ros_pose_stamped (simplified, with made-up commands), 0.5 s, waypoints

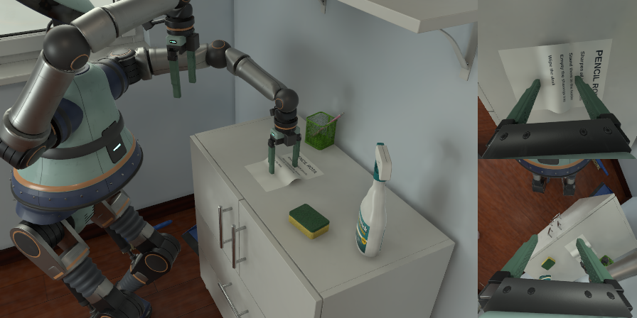R 343 49 342, 0 0 -100, 0 100 0, 80. L 563 243 13, 0 0 -100, 71 71 0, 72. Camera 834 -921 846, -28 78 -56, 94 33 -1
right_pose: {position: {x: 0.3433, y: 0.0495, z: 0.3419}, orientation: {x: 0.000, y: 1.000, z: 0.000, w: 0.001}}
right_gripper: {position: 0.0800}
left_pose: {position: {x: 0.5634, y: 0.2428, z: 0.0129}, orientation: {x: 0.384, y: 0.923, z: -0.001, w: 0.002}}
left_gripper: {position: 0.0717}

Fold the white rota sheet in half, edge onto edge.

right_pose: {position: {x: 0.3440, y: 0.0496, z: 0.3418}, orientation: {x: 0.001, y: 1.000, z: 0.000, w: 0.000}}
left_pose: {position: {x: 0.5629, y: 0.2434, z: 0.0070}, orientation: {x: 0.379, y: 0.925, z: 0.004, w: 0.001}}
left_gripper: {position: 0.0636}
